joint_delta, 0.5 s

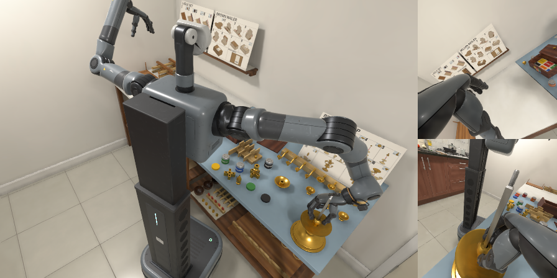R joints 36 110 -91 87 147 -78 -123, 156 -585 133, -37 -1 -93, 4 100 -3, 30, tips 17 22 124, 26 69 125, 6 69 125, -14 43 56. L joints 1 88 53 94 97 -107 -4, 399 548 586, 1 0 -100, -98 20 -1, 96, tips 17 13 122, 29 -106 123, 6 -107 125, -18 -107 121. Torso joints 728. Base. Camera -556 -464 966, 67 39 -63, 54 -84 5

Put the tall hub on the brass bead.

R500500500500500500500513t500495500i501507500m500507500r500497510 L500500500501500500501500 B500500500
